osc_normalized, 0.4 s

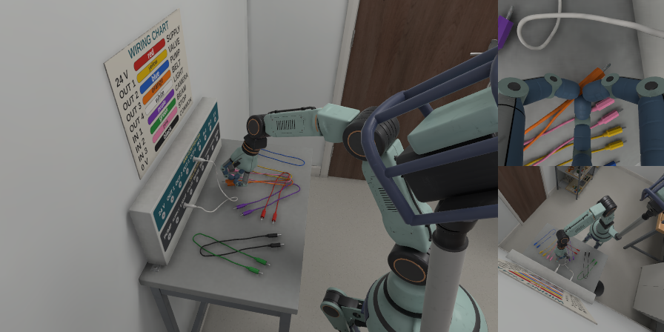R 576 -70 46, 36 17 -92, 77 -60 19, 4, tips 0 -10 132, 9 5 129, -7 6 133. Base. Camera 131 664 829, 35 -68 -64, -89 -45 -2

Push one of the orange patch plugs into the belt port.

[-0.028, -0.030, 0.200, 0.020, -0.087, -0.028, 1.00, 0.000, 0.008, -0.002, -0.011, -0.003, -0.002, 0.000, 0.000, 0.000, 0.000, 0.000, 0.000]
